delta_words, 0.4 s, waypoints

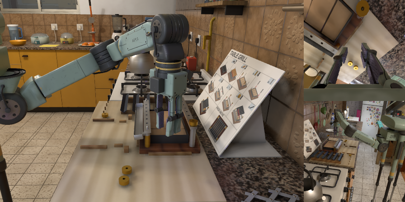R 43 282 602, 0 100 0, 66 0 -75, 38. Base. Camera 401, 0 34 94, 100 -1 0

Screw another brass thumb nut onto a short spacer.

R left 40 down 16 near 24 ccw 36 B500500500
